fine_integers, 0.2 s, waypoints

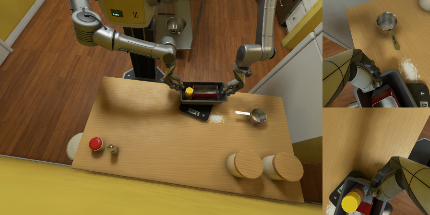R 462 357 81, 29 77 -57, 8 -61 -79, 7, tips 16 35 134, 25 54 134, 7 63 134, -12 63 130. L 457 599 76, 33 -55 -77, 9 -79 60, 3, tips 17 -41 134, 25 -59 135, 7 -62 135, -12 -62 130. Camera 917 312 798, -41 -5 -91, -14 99 0
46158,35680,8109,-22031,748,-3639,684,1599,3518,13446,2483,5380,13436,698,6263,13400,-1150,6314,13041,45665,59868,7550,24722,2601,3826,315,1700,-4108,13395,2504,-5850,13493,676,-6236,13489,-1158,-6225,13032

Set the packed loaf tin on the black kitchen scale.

46175,35733,8002,-22006,786,-3620,760,1621,3532,13412,2465,5437,13408,703,6384,13414,-1151,6430,13046,45690,59898,7506,24608,2610,3790,362,1726,-4138,13345,2481,-5888,13440,678,-6344,13460,-1158,-6325,13013
